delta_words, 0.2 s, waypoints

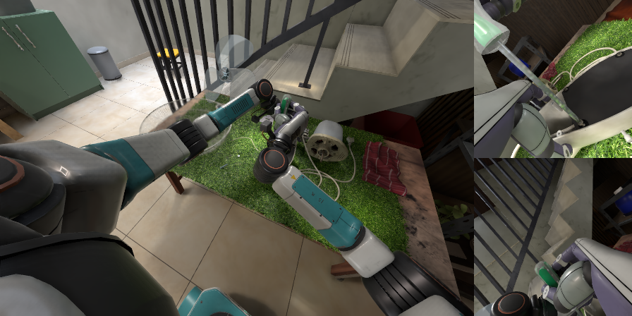R 148 270 432, -15 1 99, 97 -21 15, 15, tips 15 31 121, 21 62 123, 5 60 123, -12 59 119, -27 59 108. L 211 450 486, 24 97 8, -89 18 42, 71, tips 15 -6 122, 21 -96 121, 3 -88 123, -13 -86 120, -28 -88 105. Camera 544, 0 77 64, 100 0 0

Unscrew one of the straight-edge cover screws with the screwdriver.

R left 1 down 2 near 1 tipaway 1 cw 18 tipleft 3 close 14t499525490i500483495m499497499r501493497l500501500 L down 1 tipright 1 close 15t502485499i500505501m500507500r500501500l500500500
